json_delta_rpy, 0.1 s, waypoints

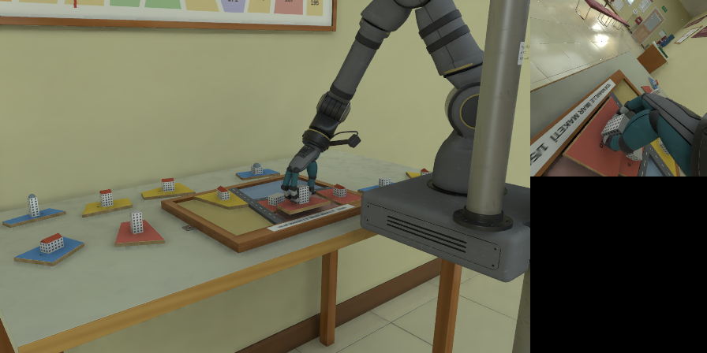R 335 198 51, 0 0 -100, 0 100 0, 25, tips 13 21 105, 18 58 105, 3 58 106. Base. Camera -418 877 378, 76 -59 -27, -61 -79 0

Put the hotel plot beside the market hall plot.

{"arm": {"position": {"x": 0.2, "y": 0.1, "z": -1.8}, "rotation": {"roll": 0.2, "pitch": 0.1, "yaw": 0.0}, "grip": 0.13, "thumb": {"thumb_x": 0.1, "thumb_y": 5.3, "thumb_z": -0.9}, "index": {"index_x": -0.1, "index_y": -2.2, "index_z": -0.5}, "middle": {"middle_x": 0.1, "middle_y": -2.1, "middle_z": -0.9}}, "base": {"forward": -0.4, "left": -0.2, "turn_left": 0.0}}
